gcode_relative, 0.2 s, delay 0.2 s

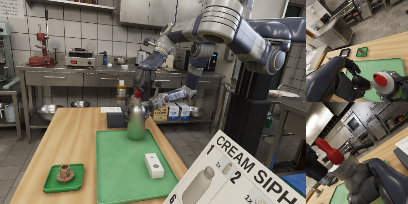R 482 22 957, 28 94 -18, 96 -28 2, 62, tips 16 11 124, 21 92 126, 5 84 125, -13 89 121, -27 96 107. L 466 53 1090, 1 -1 -100, -84 -55 0, 38, tips 15 -20 125, 24 -73 125, 6 -73 125, -10 -40 66, -21 -39 59. Base. Camera 664 758 1266, -30 -90 -30, -95 29 9

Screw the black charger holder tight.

T1 G91 G1 X0.0 Y-0.4 Z0.1 A0.0 B0.0 C0.0 S47.8
T2 G91 G1 X-0.6 Y-0.5 Z0.5 A0.3 B0.1 C7.7 S27.1
T2 M100 (thumb) 0.1 -6.2 0.0
T2 M100 (index) 0.0 5.0 0.0
T2 M100 (middle) 0.0 4.7 0.0
